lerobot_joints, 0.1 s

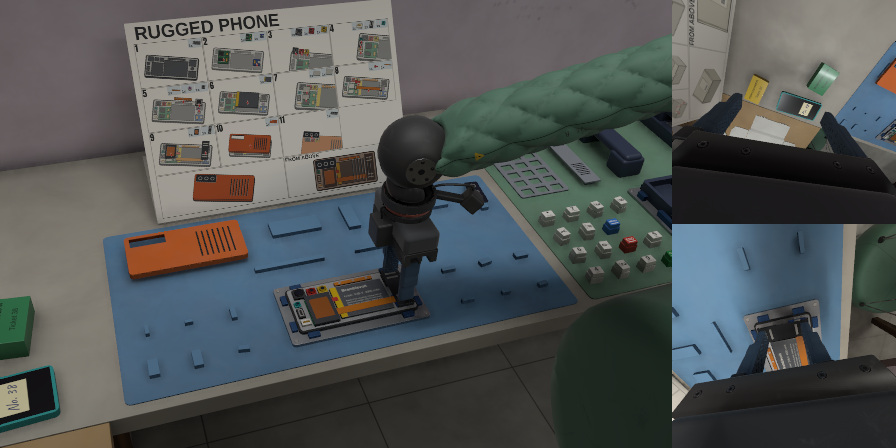R joints 115 48 -120 123 -82 72 -11, 641 -186 796, 0 0 -100, -99 17 0, 46. L joints 109 59 -94 96 -79 101 -143, 783 424 997, 0 0 -100, 0 -100 0, 110. Torso joints 464. Camera 34 266 1506, 67 -38 -64, -47 -88 4
{"right_j1.pos": 114.6, "right_j2.pos": 47.6, "right_j3.pos": -119.8, "right_j4.pos": 122.7, "right_j5.pos": -82.1, "right_j6.pos": 72.0, "right_j7.pos": -10.8, "right_grip.pos": 42, "left_j1.pos": 108.7, "left_j2.pos": 59.4, "left_j3.pos": -94.0, "left_j4.pos": 95.9, "left_j5.pos": -79.5, "left_j6.pos": 100.8, "left_j7.pos": -142.8, "left_grip.pos": 100, "t1.pos": 464.2}

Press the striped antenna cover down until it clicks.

{"right_j1.pos": 114.5, "right_j2.pos": 47.6, "right_j3.pos": -119.8, "right_j4.pos": 122.7, "right_j5.pos": -82.2, "right_j6.pos": 72.0, "right_j7.pos": -10.8, "right_grip.pos": 42, "left_j1.pos": 108.8, "left_j2.pos": 59.4, "left_j3.pos": -94.0, "left_j4.pos": 95.9, "left_j5.pos": -79.5, "left_j6.pos": 100.8, "left_j7.pos": -142.8, "left_grip.pos": 100, "t1.pos": 464.2}
